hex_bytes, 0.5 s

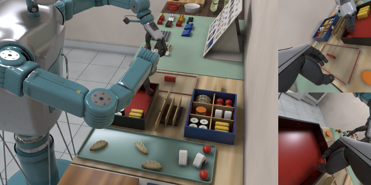R 28 733 1120, 21 98 4, -21 0 98, 10, tips 15 29 125, 15 64 126, 6 44 68. L 65 679 1337, 0 100 0, -72 0 69, 40, tips 15 -20 124, 21 -74 125, 4 -74 125. Base. Camera 1590, 0 55 83, 100 1 0

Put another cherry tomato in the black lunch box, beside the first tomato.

83C7FD91780680781BFFF7FF7D280B80382280B80080080080080080080080080095E800800800800800800800800800800800800
